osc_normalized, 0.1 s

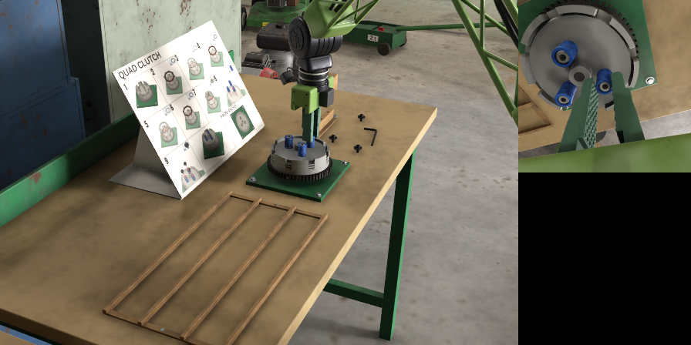R 921 -24 82, 0 0 -100, 46 -89 0, 17. Base. Camera -248 809 765, 76 -45 -47, -51 -86 1

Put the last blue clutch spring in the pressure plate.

[0.000, 0.000, 0.000, 0.000, 0.000, 0.000, 0.77, 0.000, 0.000, 0.000]
